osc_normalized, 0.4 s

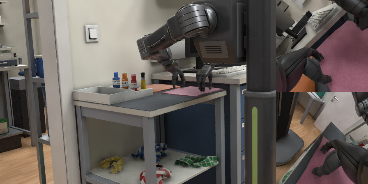R 308 -224 823, 0 0 -100, -1 100 0, 55, tips 13 6 104, 20 73 105, 6 73 105, -8 34 55, -18 33 50. L 480 -223 824, 0 0 -100, -1 100 0, 55, tips 13 -6 105, 20 -73 106, 6 -73 105, -8 -34 55, -18 -33 50. Base. Camera -671 1260 1095, 69 -71 -15, -72 -69 -5

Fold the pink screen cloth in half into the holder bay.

[-0.004, 0.002, -0.058, 0.000, 0.000, 0.000, -0.38, 0.000, 0.000, 0.000, 0.000, 0.000, 0.000, 0.000, 0.000, 0.000, 0.000, 0.000, 0.000, 0.000, 0.000, 0.000, 0.008, 0.001, -0.058, 0.000, 0.000, 0.000, -0.37, 0.000, 0.000, 0.000, 0.000, 0.000, 0.000, 0.000, 0.000, 0.000, 0.000, 0.000, 0.000, 0.000, 0.000, 0.000, 0.000, 0.000, 0.000]
